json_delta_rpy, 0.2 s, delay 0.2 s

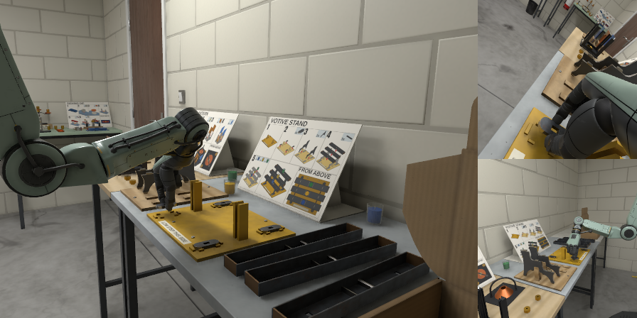R 460 256 34, -1 4 -100, -17 98 4, 8, tips 19 37 148, 21 75 150, 9 53 78, -13 50 70. Base. Camera 292 -689 329, 37 91 -18, 93 -38 1

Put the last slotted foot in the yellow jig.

{"arm": {"rotation": {"roll": -0.1, "pitch": 0.1, "yaw": 0.4}, "grip": 0.00}}
